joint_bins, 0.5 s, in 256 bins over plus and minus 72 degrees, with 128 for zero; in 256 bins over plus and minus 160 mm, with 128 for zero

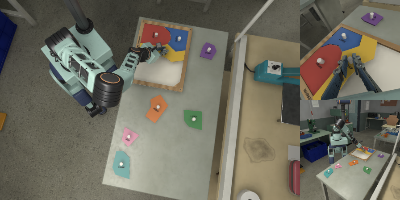R joints 0 61 50 140 2 -31 111, 220 419 51, 1 72 -70, 100 -1 0, 17. Torso joints 376. Camera 570 21 1164, -15 13 -98, 63 78 1

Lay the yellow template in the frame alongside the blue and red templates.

127 131 126 127 127 126 127 0 128
